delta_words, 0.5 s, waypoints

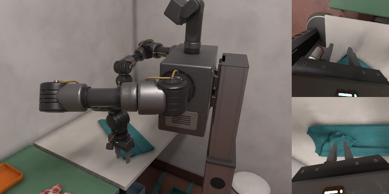R -139 680 1295, -8 99 -7, 66 0 -75, 20. L -97 689 885, 7 99 9, -80 0 60, 45. Base. Camera 764, 0 40 92, 100 -1 0

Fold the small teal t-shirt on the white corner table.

R right 4 up 12 near 3 tipaway 0 L tipaway 0 B500500500
